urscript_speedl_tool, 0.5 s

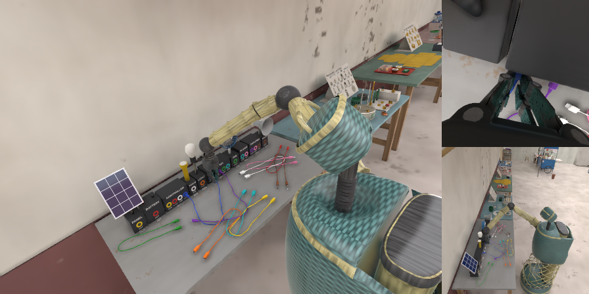R -172 923 1155, 1 100 -1, 75 0 66, 12. Base. Camera 976, -7 52 85, 99 14 0

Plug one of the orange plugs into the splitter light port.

speedl(in_tool([-0.003, -0.001, -0.008, 0.00, 0.01, 0.00]), a=5)
rq_move(187)
set_base([0.000, 0.000, 0.000])
